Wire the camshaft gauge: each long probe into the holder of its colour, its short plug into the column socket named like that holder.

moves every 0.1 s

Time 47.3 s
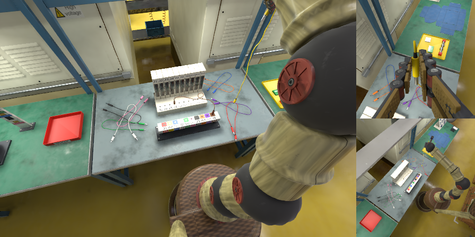C558 R589559412563564544558500419012e546525277

hold
hold
hold
hold
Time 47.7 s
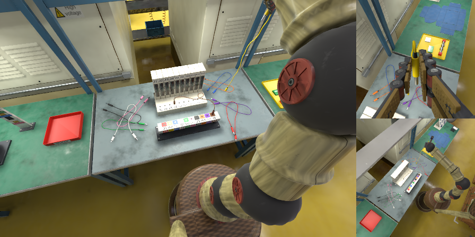C558 R589559412563564544558500419012e546525277

hold
hold
hold
hold
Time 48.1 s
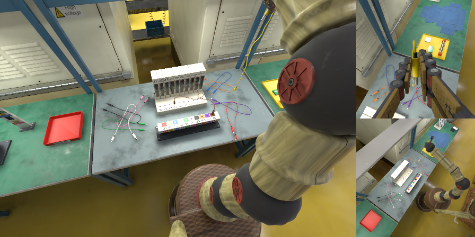C558 R589559412563564544558500419012e546525277

hold
hold
hold
hold
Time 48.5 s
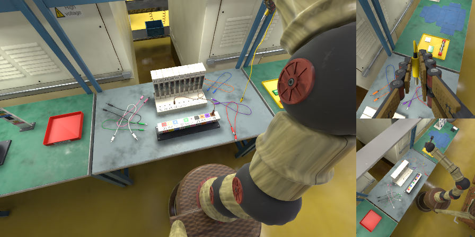C558 R589559412563564544558500419012e546525277

hold
hold
hold
hold
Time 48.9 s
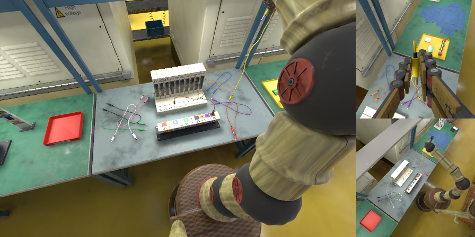C558 R589559412563564544558500419012e546525277

hold
hold
hold
hold
